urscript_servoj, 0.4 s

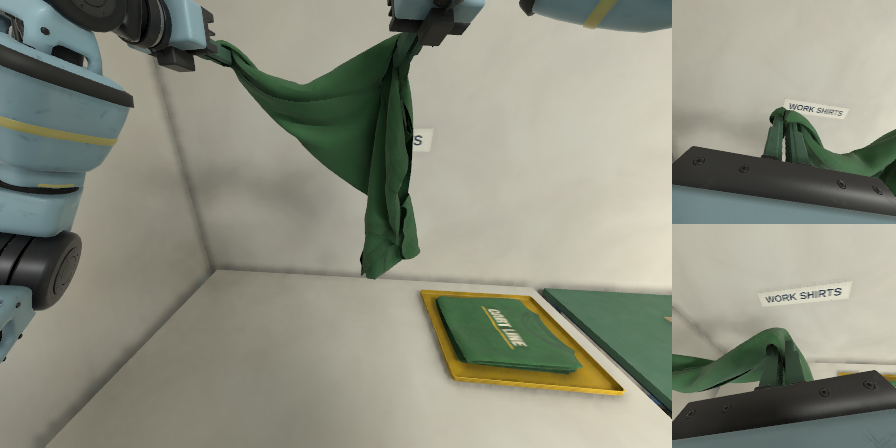R joints 144 15 -91 58 -94 69 -144, 592 -88 784, 89 18 -42, 20 -98 0, 6. L joints 106 27 -30 86 41 -80 22, 583 236 787, 97 -21 -8, -21 -98 0, 6. Torso joints 516. Base. Head 3 24. Camera 106 5 675, 91 5 -41, 5 -100 0
servoj([2.5142, 0.2667, -1.5833, 1.0065, -1.6461, 1.2006, -2.5054]) # right
rq_move(242) # right
servoj([1.8521, 0.4761, -0.5285, 1.4942, 0.7184, -1.3904, 0.3795]) # left
rq_move(241) # left
set_torso([0.516])
set_base([0.000, 0.000, 0.0000])
set_head([0.0516, 0.4196])

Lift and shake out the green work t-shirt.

servoj([2.5142, 0.2677, -1.5833, 1.0080, -1.6469, 1.1996, -2.5042]) # right
rq_move(238) # right
rq_move(238) # left
